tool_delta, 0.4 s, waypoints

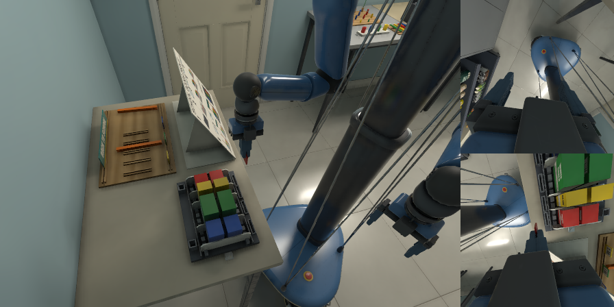R 65 609 534, 4 98 -18, -96 -1 -28, 3. L 425 608 264, 0 100 0, -61 0 79, 94. Base. Camera 762, 2 76 66, 100 -3 0

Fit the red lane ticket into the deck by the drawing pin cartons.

R494532573501500500497 L501500500 B500500500
